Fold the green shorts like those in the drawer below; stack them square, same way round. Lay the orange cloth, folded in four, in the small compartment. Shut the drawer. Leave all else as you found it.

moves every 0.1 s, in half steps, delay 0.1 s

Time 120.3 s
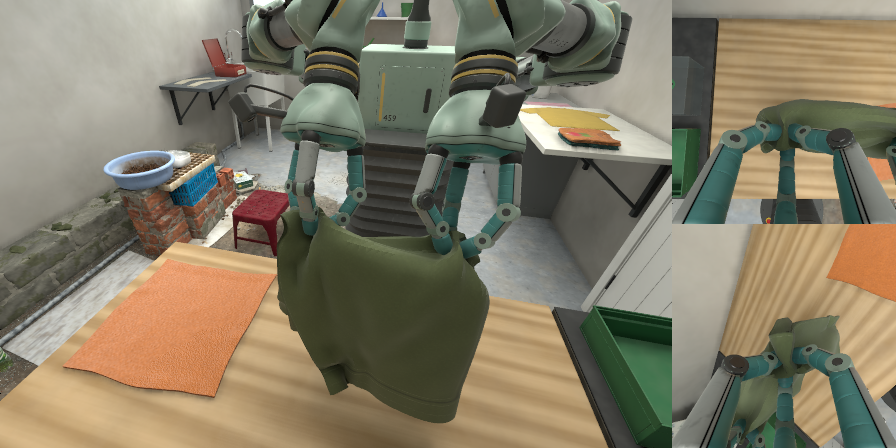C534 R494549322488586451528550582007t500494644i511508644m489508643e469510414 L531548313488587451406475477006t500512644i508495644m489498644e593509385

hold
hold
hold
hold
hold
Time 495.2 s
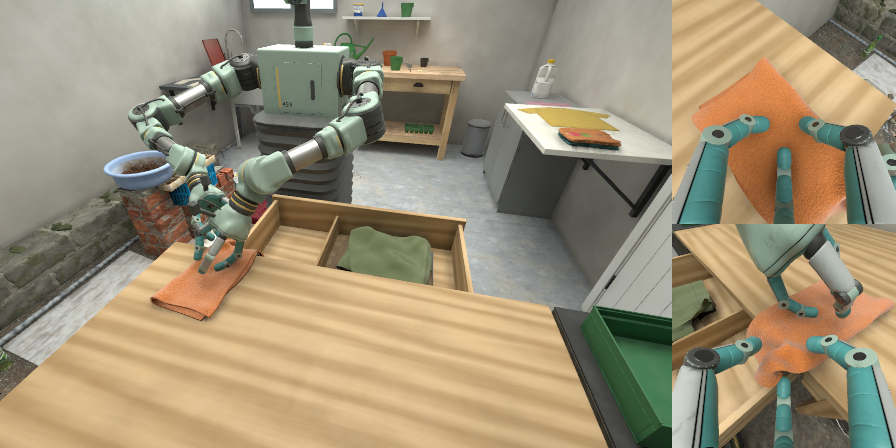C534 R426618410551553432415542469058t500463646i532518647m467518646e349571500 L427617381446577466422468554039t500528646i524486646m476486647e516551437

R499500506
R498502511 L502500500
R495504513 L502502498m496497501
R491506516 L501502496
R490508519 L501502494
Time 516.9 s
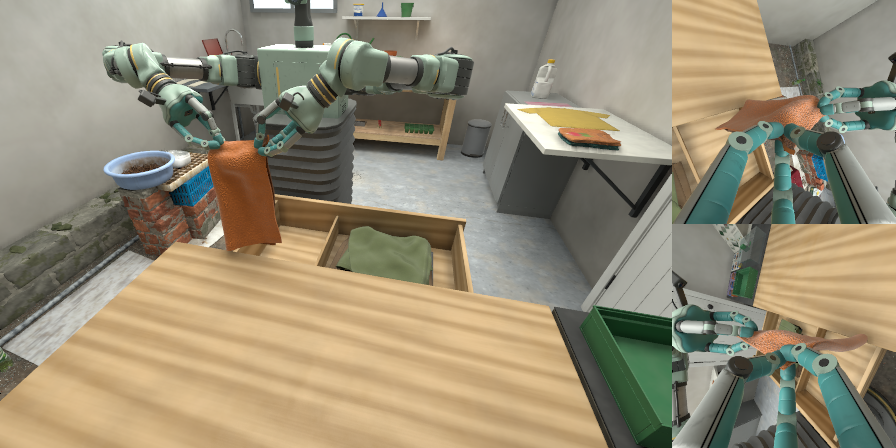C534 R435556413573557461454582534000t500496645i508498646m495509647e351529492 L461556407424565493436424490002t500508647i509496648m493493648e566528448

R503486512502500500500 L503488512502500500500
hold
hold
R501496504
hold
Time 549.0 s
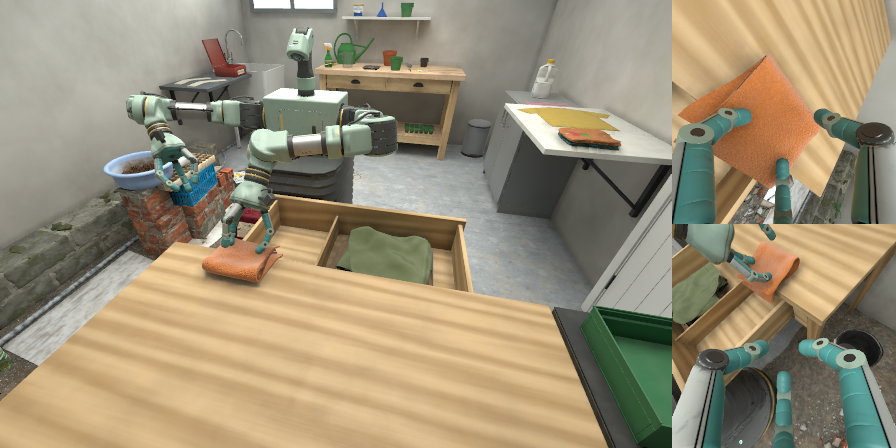C534 R394598442547571447414550490040t500472647i524514647m476514647e330569532 L442612395476576440471435430080t500547646i542474647m459474647e526560439

L511492528496498501500i503500500
L512494534496498501500
L513494538495498503500
L513494540
L513496540497498503500
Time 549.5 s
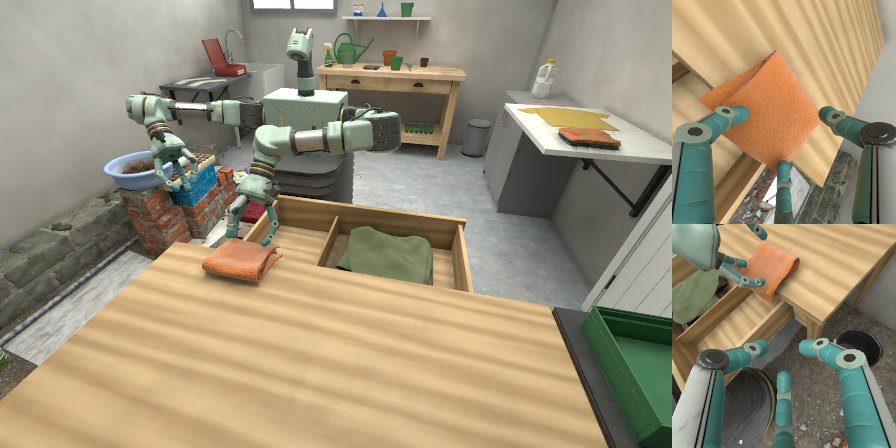C534 R394598442547571447414550490040t500472647i524514647m476514647e330569532 L444611401475574437473432431087t500552646i545474647m456474647e528558439

L515496538496496501500
L514498534496496501500
L511502530496496501500
L511508528496498501500
L510518526496498501500
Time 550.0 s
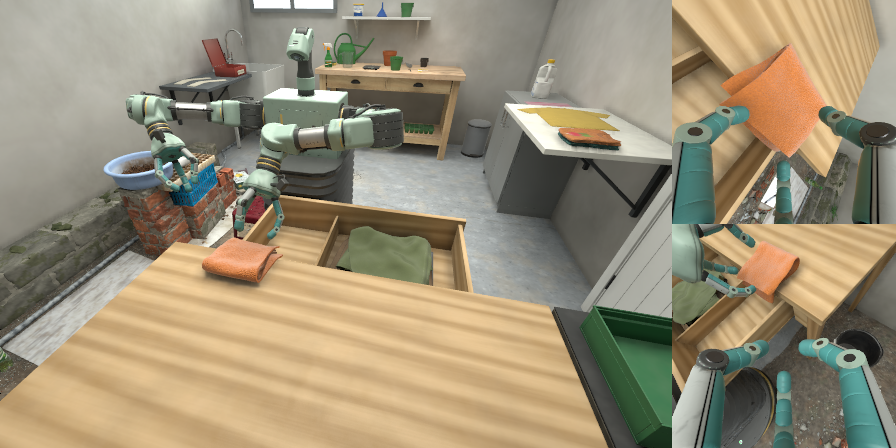C534 R394598442547571447414550490040t500472647i524514647m476514647e330569532 L446611408476572434475430433087t500552646i545474647m456474647e529557440

L510524524494498501500
L509532521496496501500
L506534519494496501500
L505534513
L504534509497498503500
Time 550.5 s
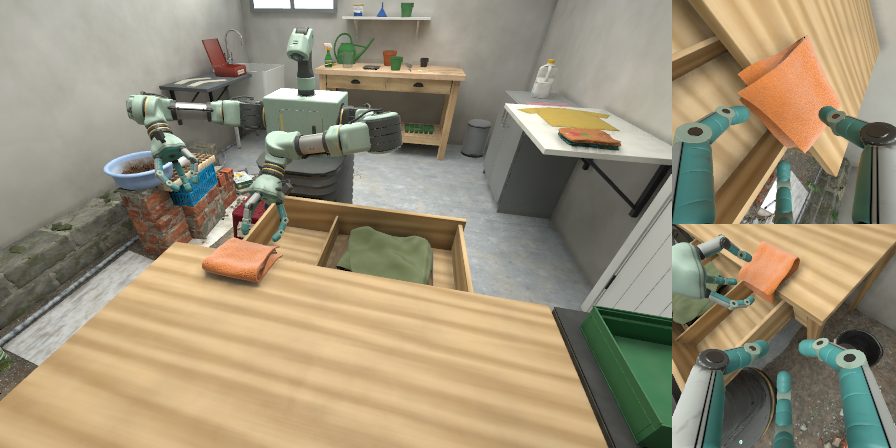C534 R394598442547571447414550490040t500472647i524514647m476514647e330569532 L448618412477569431477428435087t500552646i545474647m456474647e528560439

L502534502497498503500e491514496
L501536496497500503500e485502499
L500532492494500501500e484496500
L501528485e486494501
L500518484496500501500
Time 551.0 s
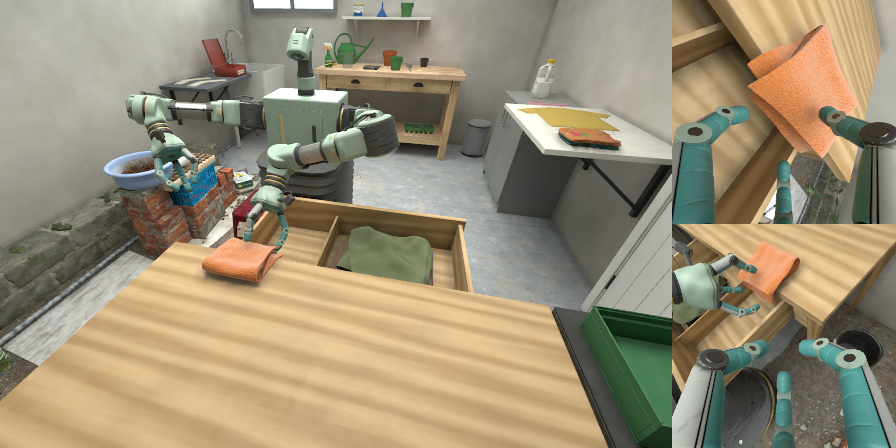C534 R394598442547571447414550490040t500472647i524514647m476514647e330569532 L447625411477567429479425437087t500552646i545474647m456474647e525561438

L497510480
L495502479
L494500475
L493498471
L493498471
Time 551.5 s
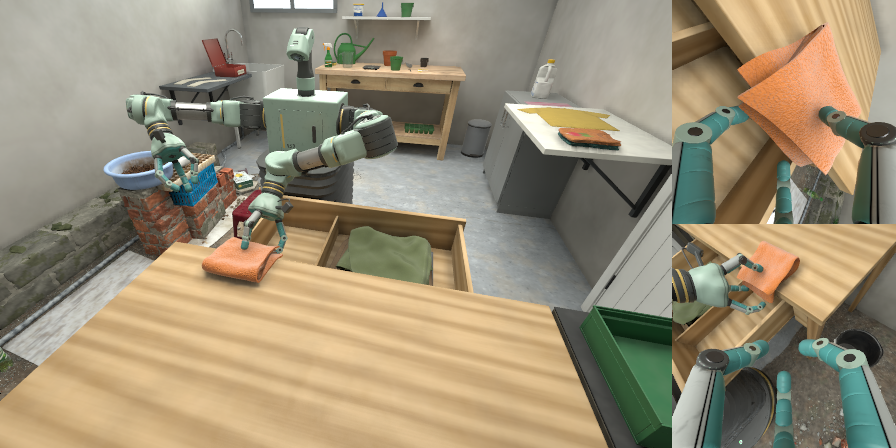C534 R394598442547571447414550490040t500472647i524514647m476514647e330569532 L446627406477566429479425437087t500552646i545474647m456474647e524562438

L494498473
L495498479
hold
hold
hold
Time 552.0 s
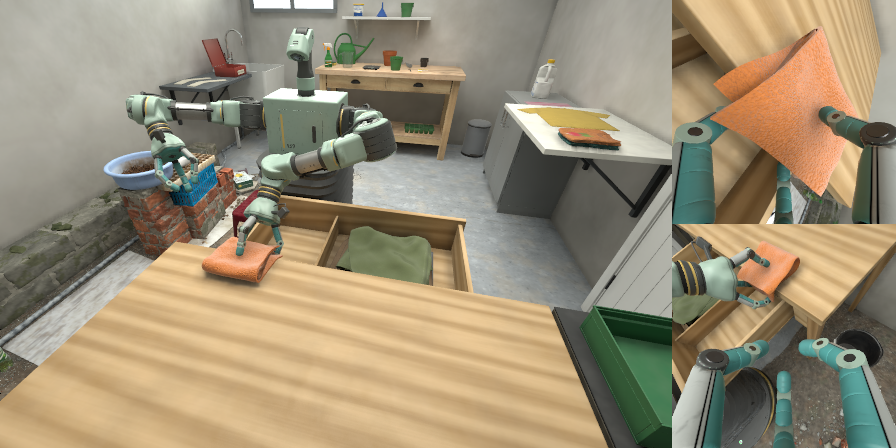C534 R394598442547571447414550490040t500472647i524514647m476514647e330569532 L445627401477566429479425437087t500552646i545474647m456474647e524563438

Lt500504500i503498500m496498500
L502498500498498500500t500505500i504497500m495498500
L504498499i504498500
L503500497498496500500
L505498497498494502500
L503498495500492502500
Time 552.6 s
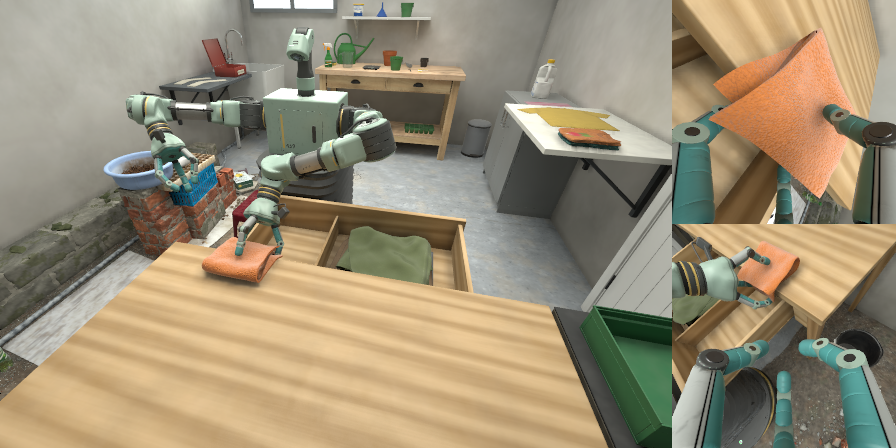C534 R394598442547571447414550490040t500472647i524514647m476514647e330569532 L445627401478565428480424438097t500557646i549472647m451472647e524563438

L503498495500492500500
L503498493500492500500
L503498493
L503496493500494500500
L502496498500496500500
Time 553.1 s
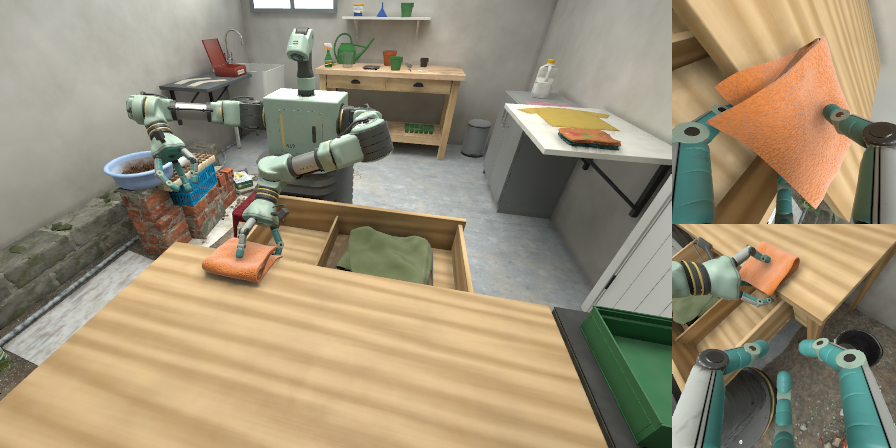C534 R394598442547571447414550490040t500472647i524514647m476514647e330569532 L445628399481565427484424437097t500557646i549472647m451472647e522564438

L502496498
hold
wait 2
L503498503t500503500i503498500m497498500
L504496507
L505496511
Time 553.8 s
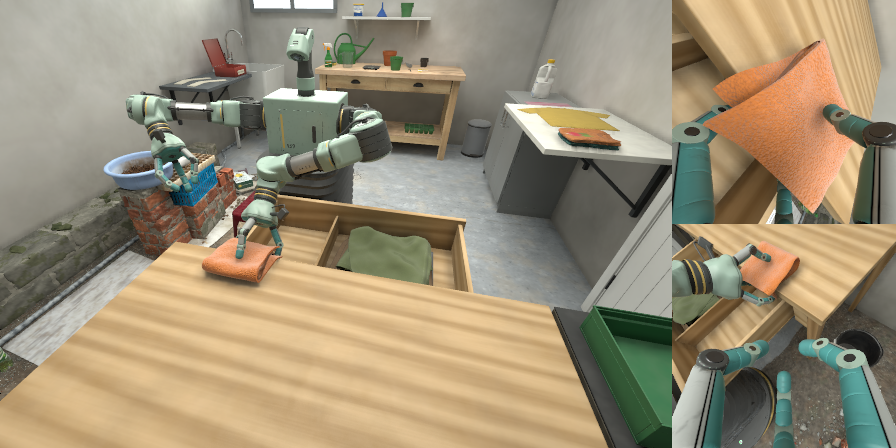C534 R394598442547571447414550490040t500472647i524514647m476514647e330569532 L445627399482565426484424437100t500558646i550471647m450471647e521564438

L506494515
L506496519500498500500
L507496523
L508496525
L510496526
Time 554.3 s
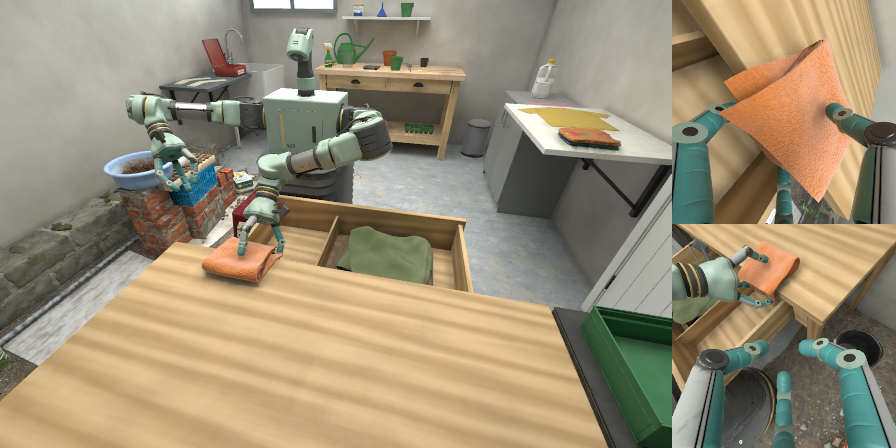C534 R394598442547571447414550490040t500472647i524514647m476514647e330569532 L446627402483565426485424436103t500560646i552470647m448470647e521562438

L515496527500502502500e507488503
L516498527500504502500e513490501
L518500523500506500500e513492501
L516502517e513492501
L514506507500504500500e508498500
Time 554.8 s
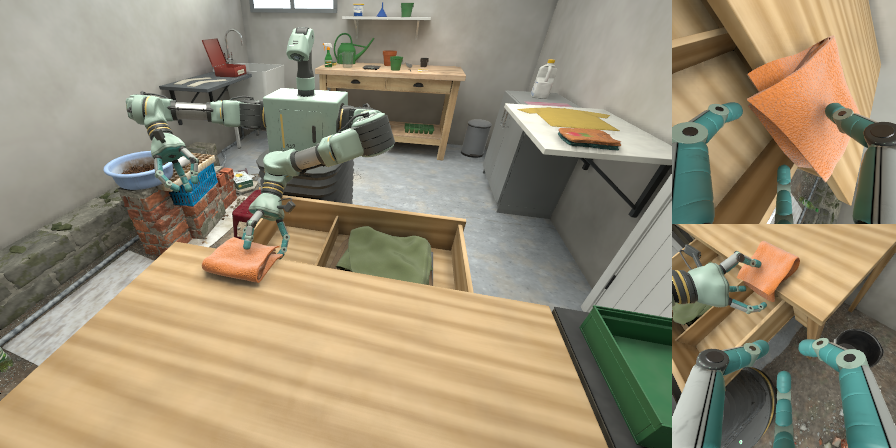C534 R394598442547571447414550490040t500472647i524514647m476514647e330569532 L449627407481565427484424437103t500560646i552470647m448470647e523560439

L510508500e504498501
L507508494e502500500
L505506495
hold
hold
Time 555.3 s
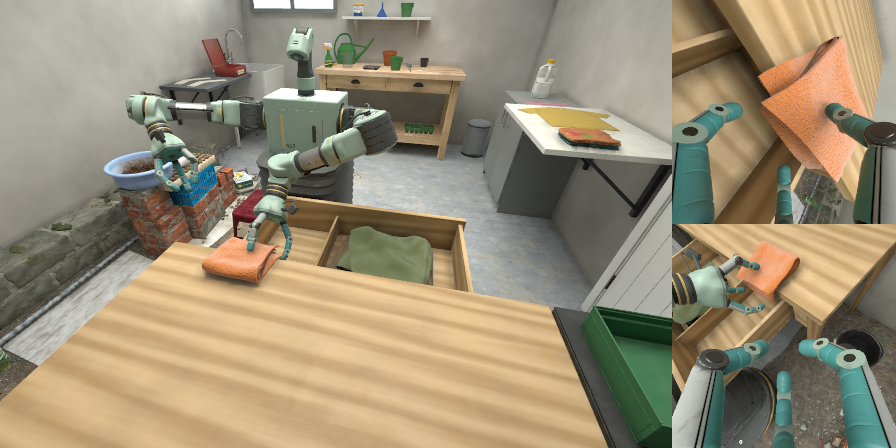C534 R394598442547571447414550490040t500472647i524514647m476514647e330569532 L450629407480565427483424437103t500560646i552470647m448470647e524559439

hold
L504498499t500504500i503498500m497498500
L503500497
L503500493
L500502492
L502502489
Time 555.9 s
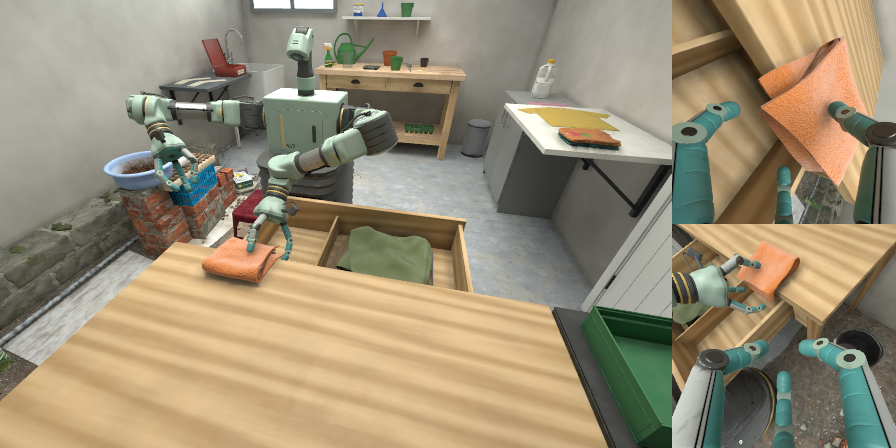C534 R394598442547571447414550490040t500472647i524514647m476514647e330569532 L450629406480565427483424437110t500563646i554468647m446468647e524560439

L501500487
L500498484
L497498480
L497498480
L497498480
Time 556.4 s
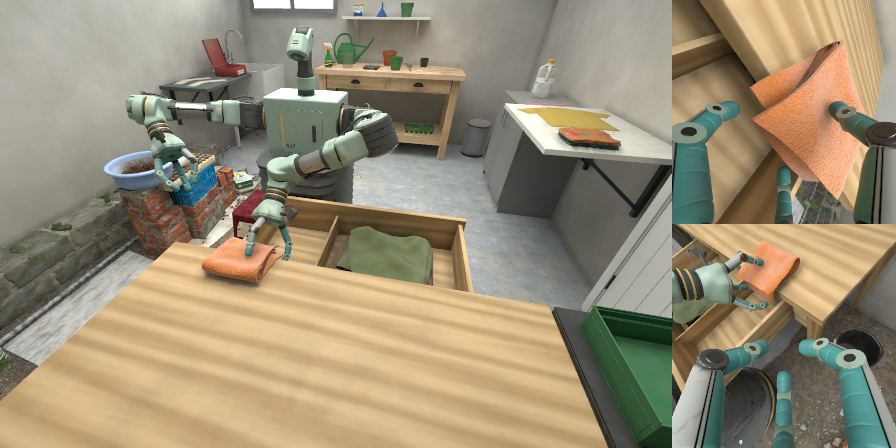C534 R394598442547571447414550490040t500472647i524514647m476514647e330569532 L450630402480565427483424437110t500563646i555468647m446468647e525561438

L497496480
L496496482500500500500
L496496484
L495498489
L498498492
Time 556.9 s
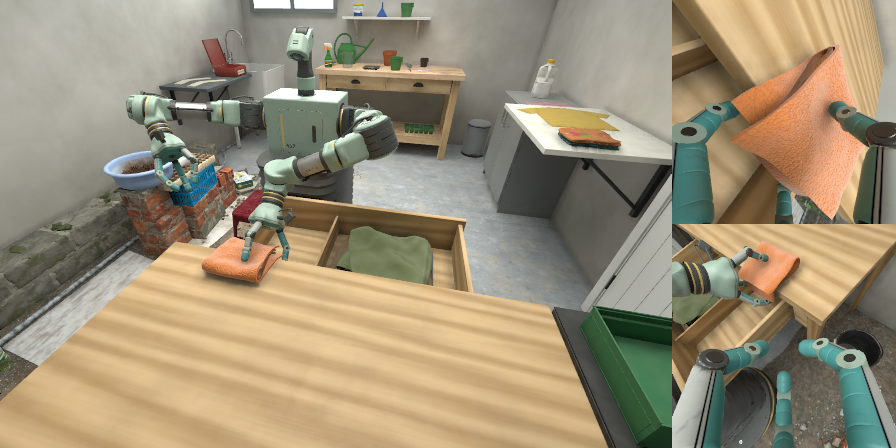C534 R394598442547571447414550490040t500472647i524514647m476514647e330569532 L449630398480566427483424437110t500563646i555468647m446468647e524562438

L499498496
hold
hold
hold
L500496502500502500500t500498500i499501500m501501500
L499494504500504500500t500496500i497502500m503502500
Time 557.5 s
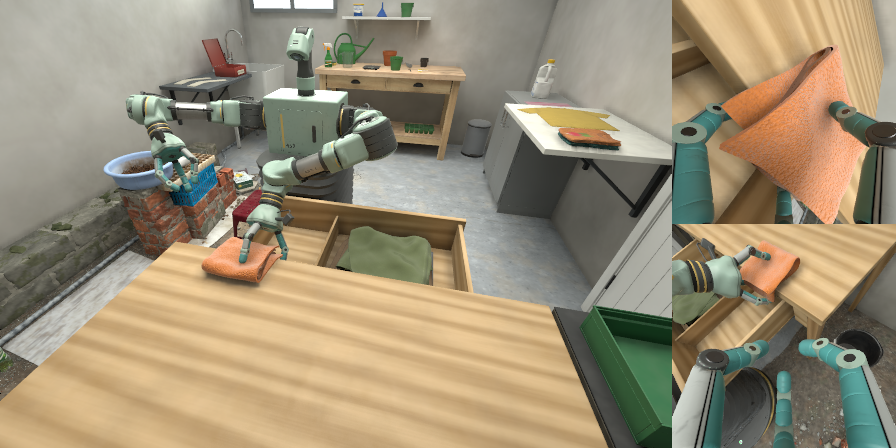C534 R394598442547571447414550490040t500472647i524514647m476514647e330569532 L448630397480566427483424437110t500563646i555468647m446468647e524562438

L499492506t500492500i494503500m506504500
L499492506500504500500t500482500i482511500m519511500
L499492506500504500500t500471497i467519495m534520495
L499492506500504500500t500464492i458524487m542524487
L500492508500506500500t500470491m531518487
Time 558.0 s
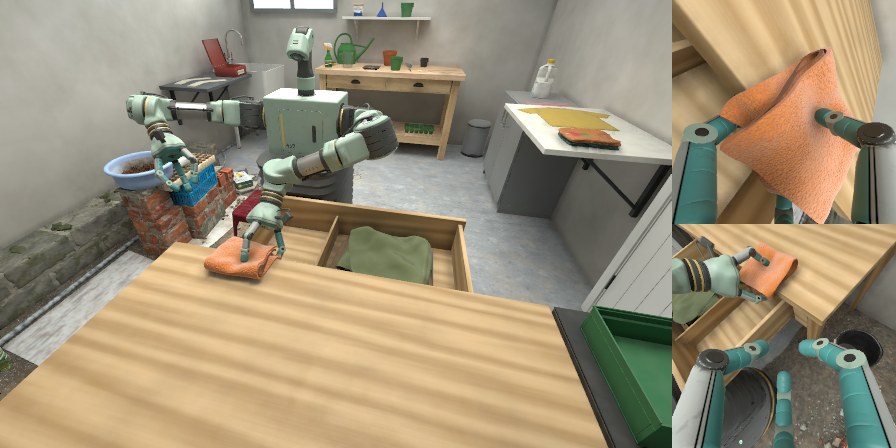C534 R394598442547571447414550490040t500472647i524514647m476514647e330569532 L447629398478566428481425437054t500542646i527480645m476484644e525562438

L497492507t500474492m519513490
L497492507500506500500t500485497i494507497m506507496
L496490511500506500500t500495501i506502502m495501501
L495488513502508500500t500511502i522493504m479492503
L493488516502508500500t500504502i518498504m484495503
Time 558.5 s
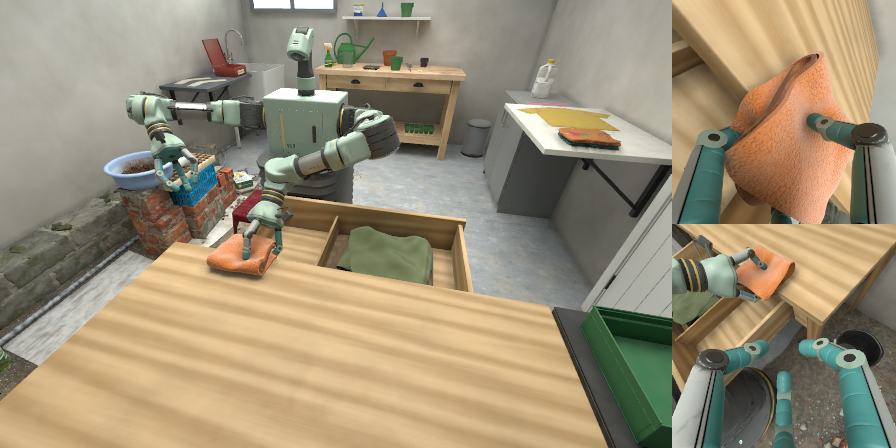C534 R394598442547571447414550490040t500472647i524514647m476514647e330569532 L447627399475565428479424439050t500539646i523479644m476482644e526561438

L496490511502506500500t500509501i521496502m483495502
L500490508t500502501i507500501m495500501
L500490508500502500500i502501500
L500488508500502500500t500496500i496503500m503503500
L498488509t500495500i496502500
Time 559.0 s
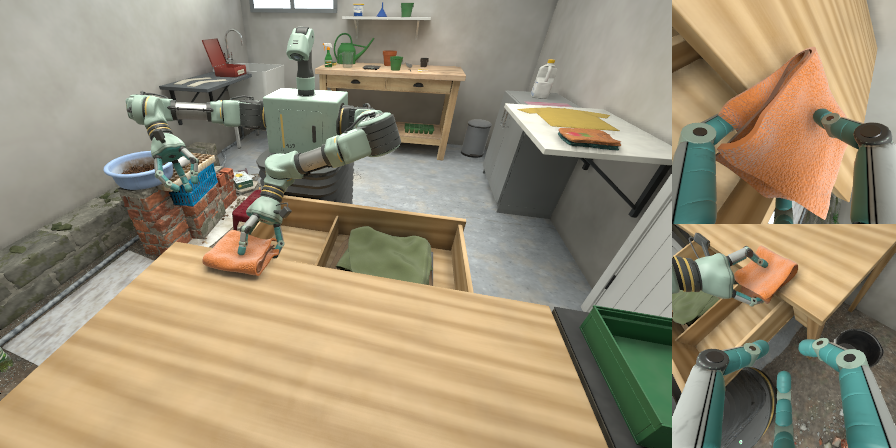C534 R394598442547571447414550491040t500472647i524514647m476514647e330569532 L446626402473565429477424439072t500545647i539478647m463478647e526560439

L498488509500502500500t500495500i496502500m504503500
L500490508t500495500i496502500m503502500
L499490506t500492498i491505498m509505498
L501490504t500479494i475515491m525514491
L501488504500498500500t500468487i462522480m537522480
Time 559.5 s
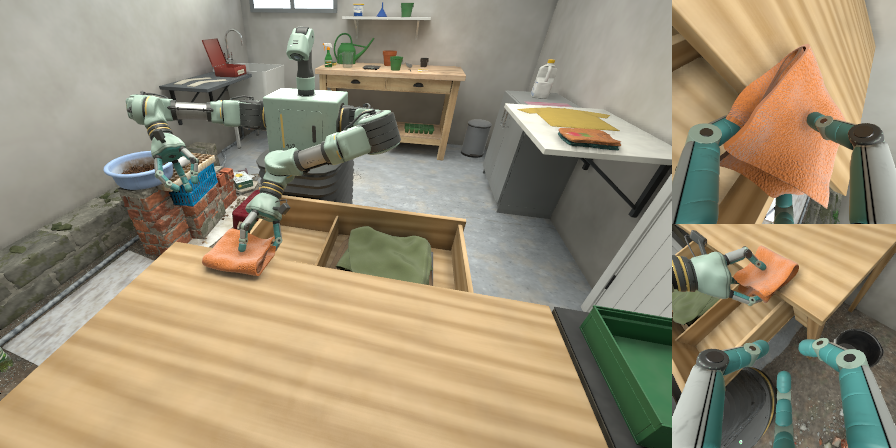C534 R394598442547571447414550490040t500472647i524514647m476514647e330569532 L445624403473566430476424439046t500532645i527485645m474485645e526559439

L501488504t500470487i465520480m534520479
L499488504t500483494i482510491m518510491
L499490504t500492499i494503500m507503500
L501492504t500497501i499499503m501500503
L502494502500498500500t500497500i500499503m500500503
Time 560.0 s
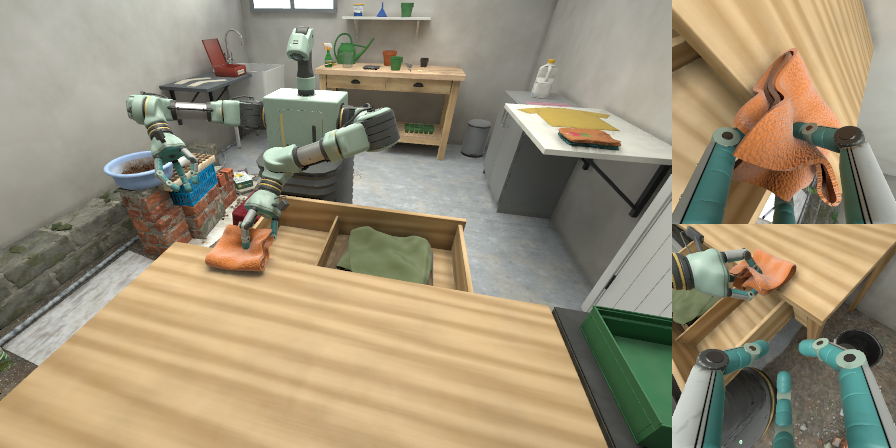C534 R394598442547571447414550490040t500472647i524514647m476514647e330569532 L445622403473566429476424439011t500518644i510495640m491495640e526557439

L502496502t500494499i499500503
Lt500495500i500500503m500501502e494496501
Lt500497500i502500502m499500502
Lt500499500i503499502m498500502
hold
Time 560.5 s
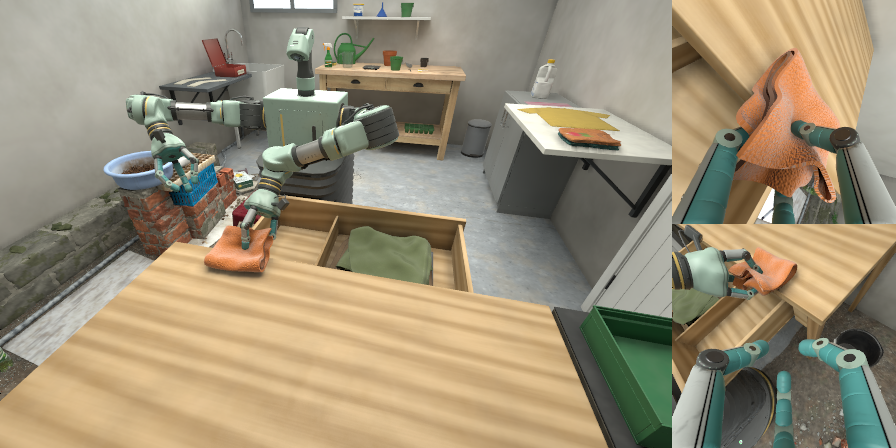C534 R394598442547571447414550490040t500472647i524514647m476514647e330569532 L445622403474566429477425439015t500518646i512492644m488492644e525556440

Lt500499500i503499501m498500501
Lt500499500i502500501m498500501
R502498500t500505500i495497500m505497500 Lt500498499i500501500m500501500
R504498491500498502500 L502494502t500495498i495504498m504504498
R506498480498496502500t500505500i495497500m505497500 L502492502t500494497m505504497
R511496467498492502500t500505500i495497500m505497500 L502488500t500494498
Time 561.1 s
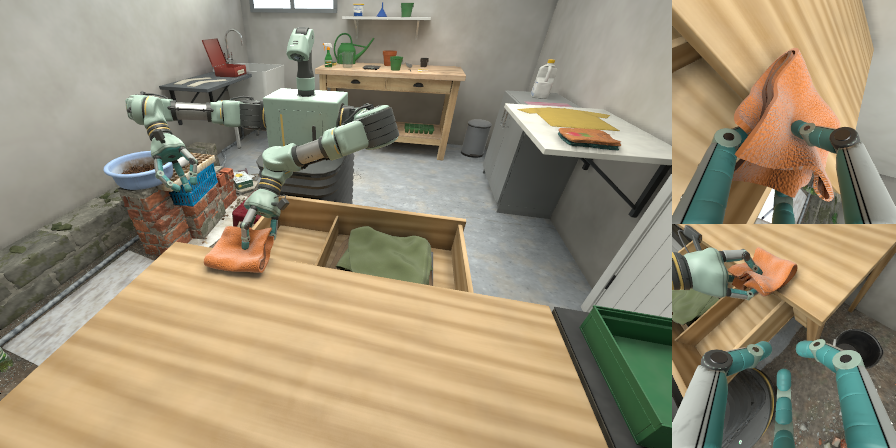C534 R394598441547571447414549490030t500477647i520511647m480512647e330569530 L445621403474566429477425439014t500517646i512493644m489492645e525556440

R512496456497490505500t500505500i495498500m505497500 L501486496i496503498m504503498
R517496447497488505500t500503499i495497498m505497498 L501484494
R518498443497488507500t500507498i491495496m509495496 L502486491
R520500442497486507500t500501500i499500500m501500500 L502490489t500495498
R522498444497486507500m498501501 L501492485m504503498
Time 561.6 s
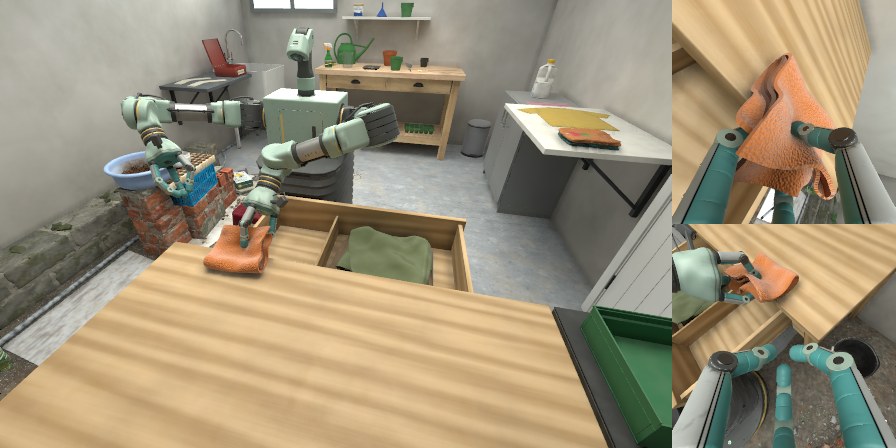C534 R397599429549572450413546481013t500484645i512507645m488507645e334568519 L445619402474566429477425439012t500516646i512493644m489493644e525555440

R522498446497486505500 L500494482
R524498445497488505500i502501501 L500496482
R525498447497488505500 L499498480
R527498449497488507500 L497498480
R528498451497486507500 L498496482
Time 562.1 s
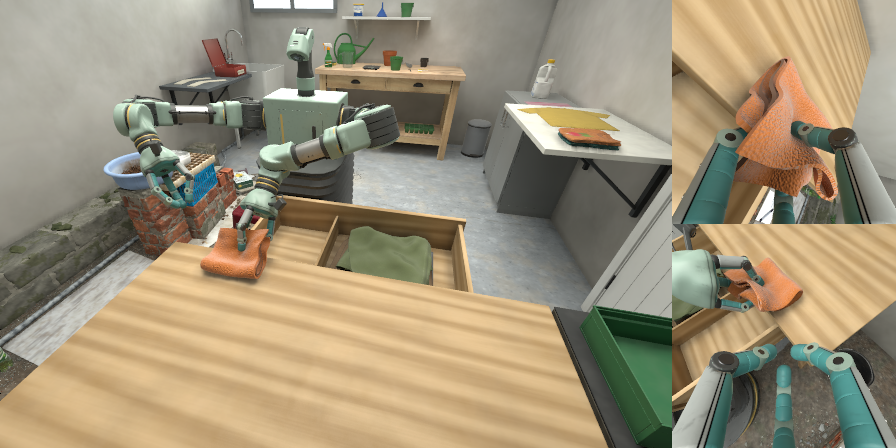C534 R401599418551573454414542472020t500482646i515509647m484509646e340567507 L444619397474566429477425439012t500516646i512493644m489493644e525556440

R528500451497486507500 L498496484
R528500453497488505500 L500496490
R529500454497490505500 L500498492
R531500456497492505500
R533502457497492505500
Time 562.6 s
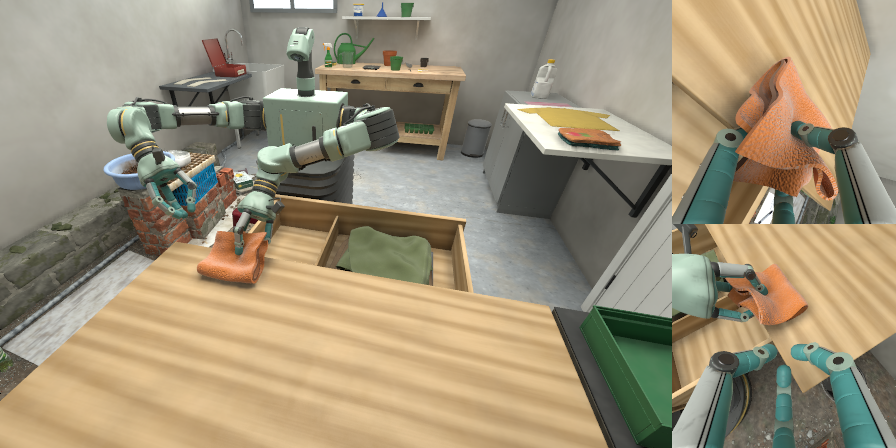C534 R407599407552574458415538464020t500482646i515509647m484509646e348566496 L443619394474566429477425439012t500516646i512493644m489493644e525557439

R536504459499494504500
R538506459498494502500
R538508460498494502500
R540510460498494502500
R542512462498494502500
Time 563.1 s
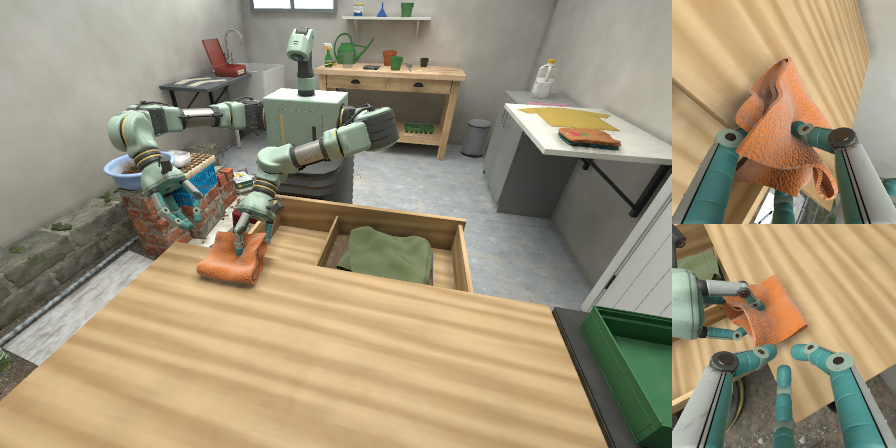C534 R415601398552575460416536459020t500482646i515509647m484509646e357567486 L443619394474566429477425439012t500516646i512493644m489493644e525557439

R544514461499494504500
R545516463
R545516465497496503500
R548518466497494503500
R548518468497494503500
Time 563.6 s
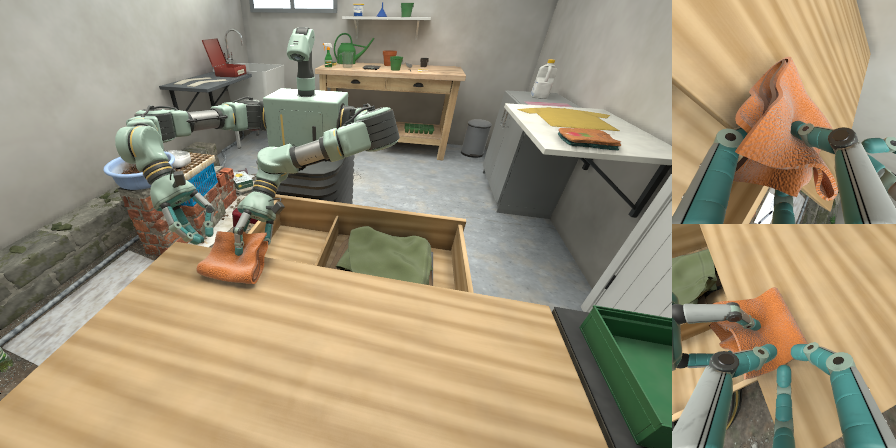C534 R424605389552576461417534455020t500482646i515509647m484509646e367568478 L443619394474566429477425439012t500516646i512493644m489493644e525557439

R549518470498494502500
R545516473498496502500
R538512479498496502500
R530508487
R517504494
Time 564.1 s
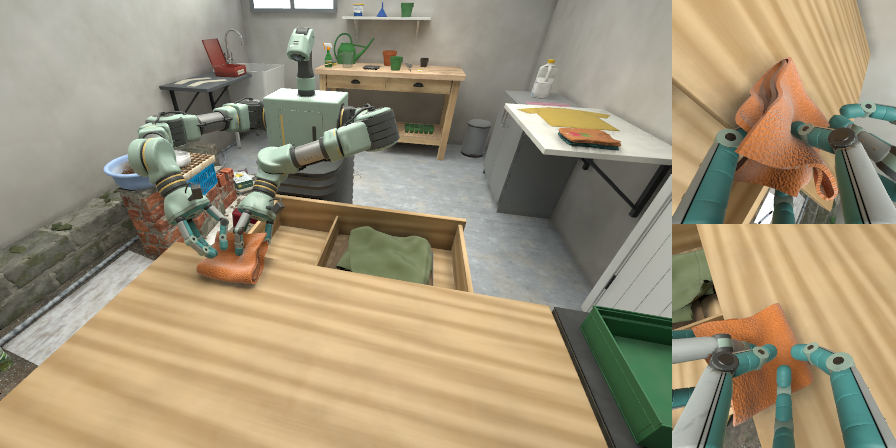C534 R433609383552577463418532452020t500482646i515509647m484509646e377570471 L444619394474566429477425439012t500516646i512493644m489493644e525557439

hold
hold
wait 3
R499498504
L498498502
hold
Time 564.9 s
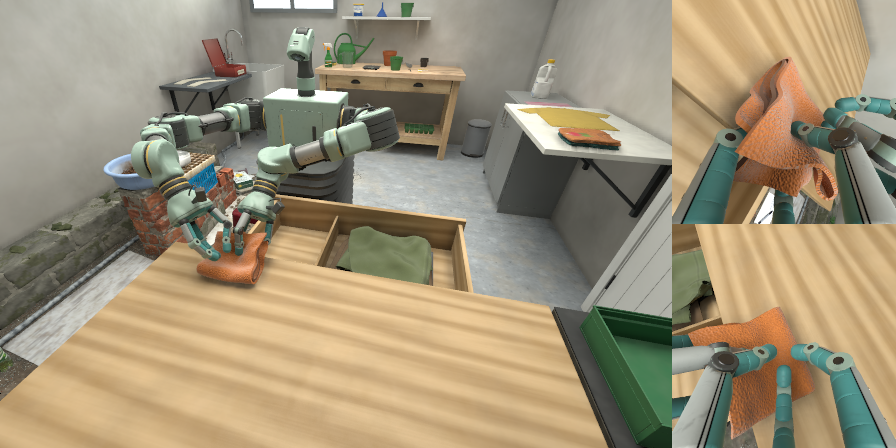C534 R433610383552577463418532452020t500482646i515509647m484509646e378570471 L444619394474566429477425439012t500516646i512493644m489493644e525557439

hold
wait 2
R497498505500496500500
R493498504500490500500
R488498503500484500500
R488500503500480500500
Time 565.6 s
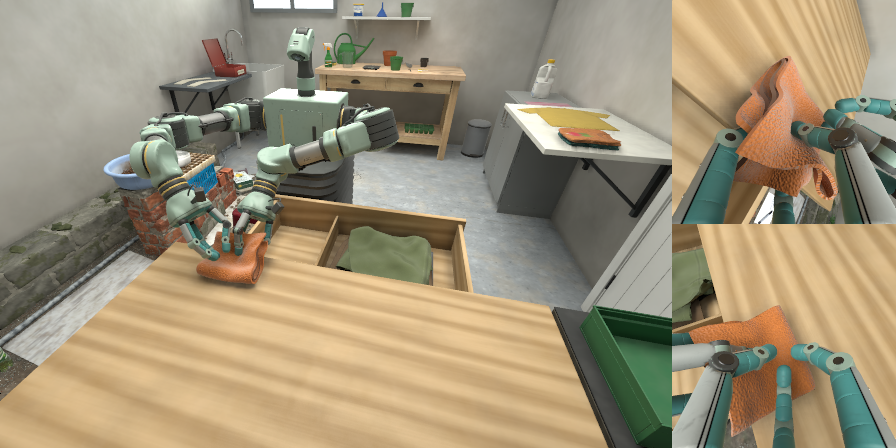C534 R433610383554577464420532449020t500482646i515509647m484509646e379571471 L443619394474566429477425439012t500516646i512493644m489493644e525557439

R488504503500478500500
R491506504500478500500
R495508503500484500500
R497510505
R501512504
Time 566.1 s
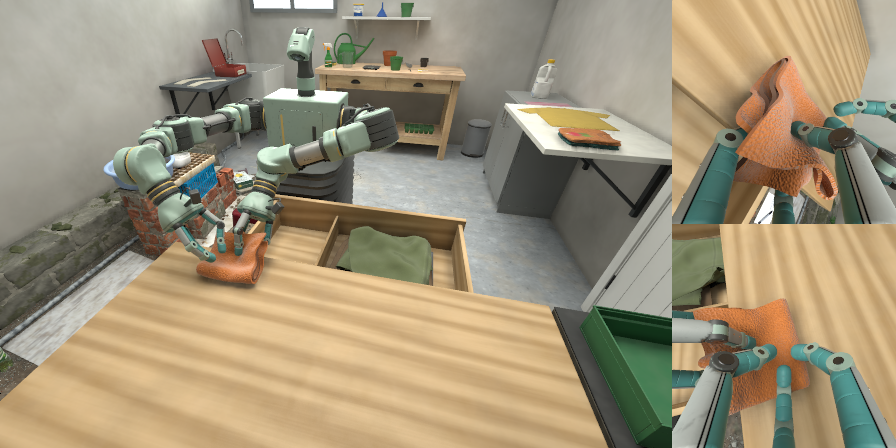C534 R430611383558577473428532438020t500482646i515509647m484509646e383572469 L443619394474566429477425439012t500516646i512493644m489493644e525557439

R501512504
R501512504
R501512504
R501512504
R501512504
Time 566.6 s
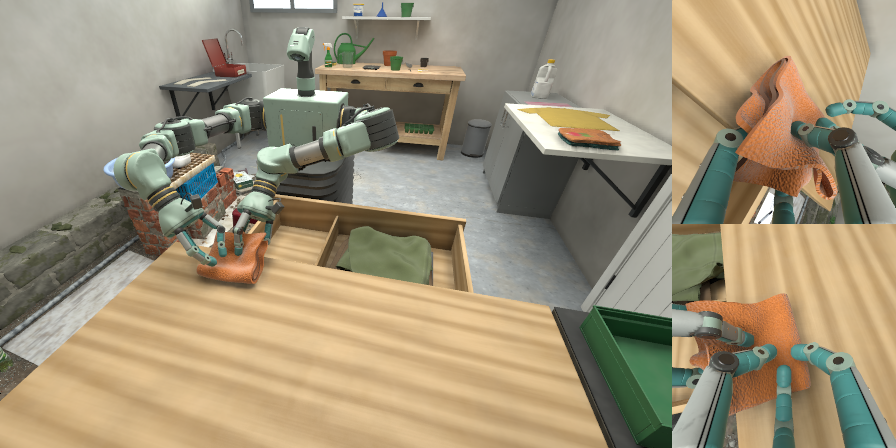C534 R430615383558577473429532438020t500482646i515509647m484509646e383574469 L443619394474566429477425439012t500516646i512493644m489493644e525557439

R501510504
R501510504
hold
hold
Rm498501501
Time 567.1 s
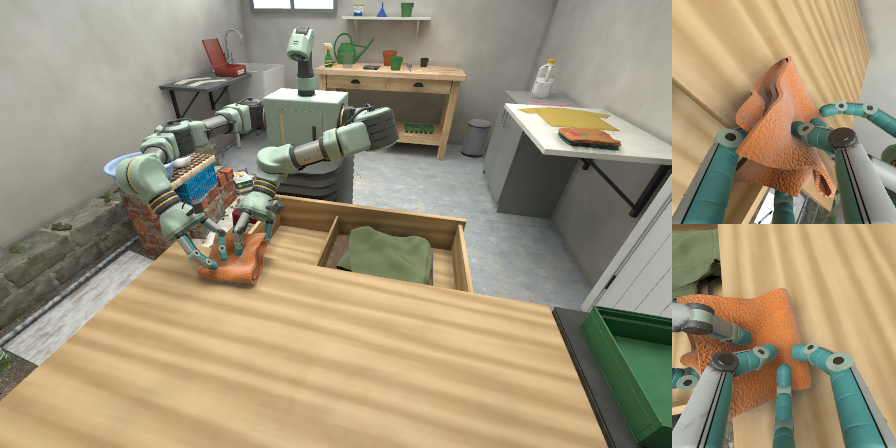C534 R430617383558577473428532438018t500482646i515509647m486508646e383575469 L443619394474566429477425439012t500516646i512493644m489493644e525557439

Rm498501502
Rm497502502
hold
L502494502t500497499i499501500m501502500
Rm496502502 L502490502500502502500t500501500i503499501m497499501
L502488502t500509501i510495502m489495502
Rm496503502 Lt500509500i511494502m488494502
Rm496503502 L500494502500500500500t500509500i511494502m489495502
Rm495503502 Lt500503500i505498501m495498501
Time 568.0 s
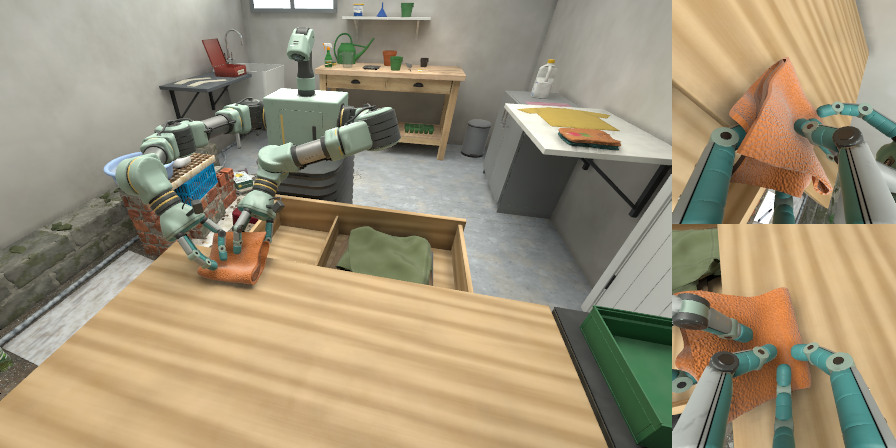C534 R430617383558577473428532438019t500482646i515509647m486508646e383575469 L443618394473566430477425439032t500525646i520488646m480488646e526557439

Li501500500m499500500
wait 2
L500496502t500503500i503498500m498498500
Rm495503502 Li503498500
L500494502
Rm494503501
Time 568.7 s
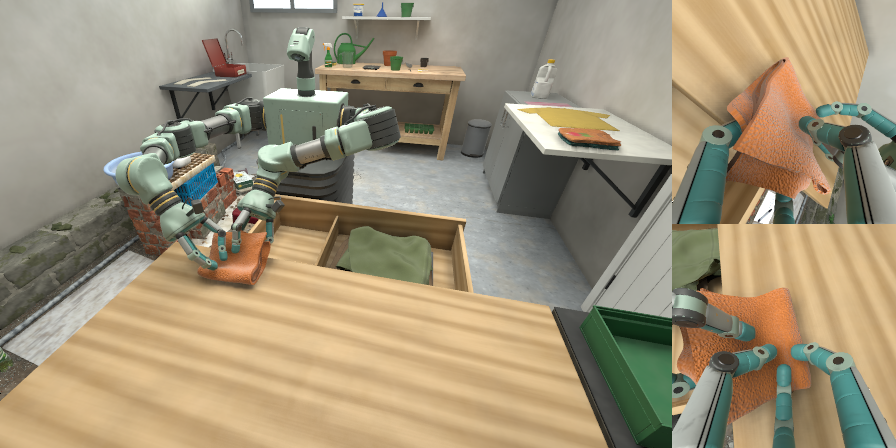C534 R430617383558577473428532438019t500482646i515509647m485509647e383575469 L443617394473566430477425439041t500529647i525485647m476485647e526556440

Lt500503500i502499500m497499500
Li502499500
Rm494503502 L503498503t500502500
hold
hold
L501496504
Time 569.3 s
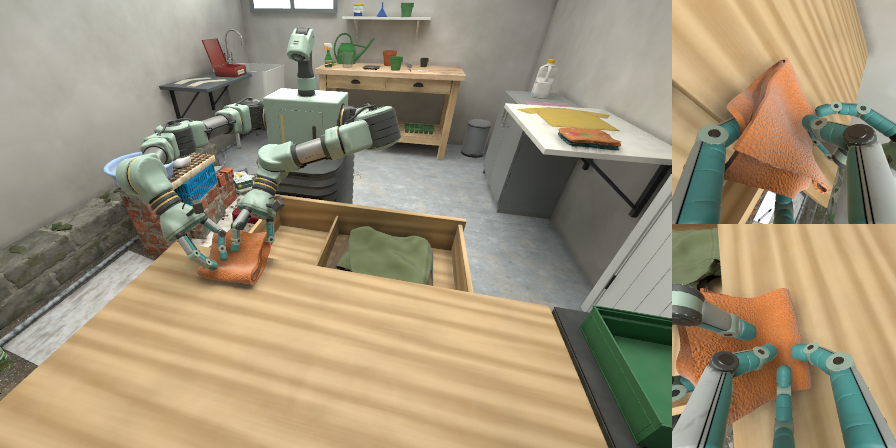C534 R430617383558577473428532438020t500482646i515509647m485509646e383575469 L444617394473566429477425439047t500532647i527484647m473484647e526556440

Rm494503503
hold
L500498502
Lt500502500i502499500m498499500
L501498504
L501498506t500504500i504498500m496498500
L502498508
L502496508t500505500i504497500m496498500
L504496507i503498500
